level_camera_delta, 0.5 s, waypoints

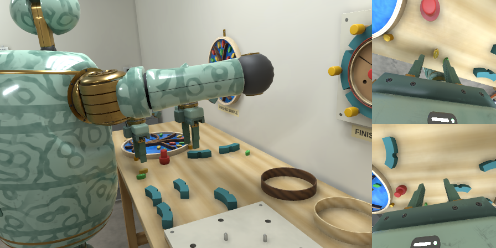R -6 303 891, 1 100 1, 47 1 -88, 48. L -185 354 934, 0 100 0, 46 0 -89, 48. Base. Camera 416, -2 26 97, 100 8 0

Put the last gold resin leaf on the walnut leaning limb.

R573501366499561500500 L503513496499500499500 B500500500
